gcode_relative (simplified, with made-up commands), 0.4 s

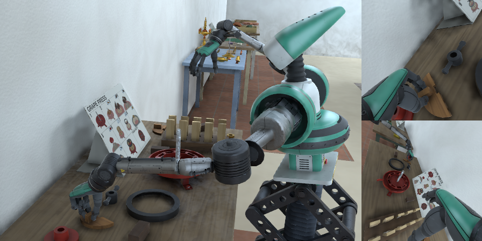R 470 -199 348, 1 1 -100, 44 90 1, 96, tips 15 -12 123, 21 106 124, 4 106 125, -13 107 122, -28 104 102. L 532 555 31, 0 0 -100, -98 17 0, 11, tips 15 -30 124, 24 -56 125, 6 -57 125, -10 -40 63, -21 -39 56. Base. Camera -142 1408 697, 39 -86 -32, -91 -42 4

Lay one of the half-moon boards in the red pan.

T2 G91 G1 X-1.8 Y-23.5 Z46.1 A0.0 B0.0 C-4.1 S0.0
T2 M100 (ring) 0.1 0.3 -2.8
T2 M100 (little) -0.5 0.1 -1.5
